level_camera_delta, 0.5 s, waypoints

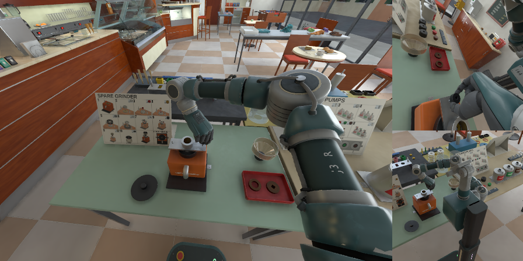R 28 416 346, 1 100 0, 69 -1 -72, 10, tips 16 30 124, 16 64 125, 6 45 63, -10 43 56, -22 41 51. Base. Head 6 46. Camera 637, 0 72 69, 100 0 0

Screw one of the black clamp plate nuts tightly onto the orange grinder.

R501504501500500500490t502518494i502483494m500499500r500500500l500500500
